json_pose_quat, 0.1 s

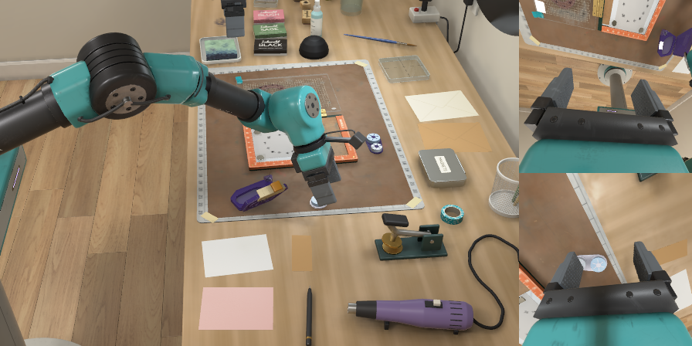R 834 -41 60, 33 -27 -90, -29 -94 17, 82. L 668 271 300, 0 0 -100, 0 -100 0, 94. Camera 607 -1109 972, 6 78 -62, 99 -10 -2
{"right": {"position": [0.834, -0.041, 0.060], "rotation": [0.115, 0.967, -0.128, 0.188], "gripper": 0.082}, "left": {"position": [0.668, 0.271, 0.300], "rotation": [0.000, 1.000, 0.000, 0.000], "gripper": 0.094}}

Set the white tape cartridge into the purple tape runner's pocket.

{"right": {"position": [0.836, -0.024, 0.056], "rotation": [0.081, 0.978, -0.162, 0.100]}, "left": {"position": [0.668, 0.272, 0.301]}}
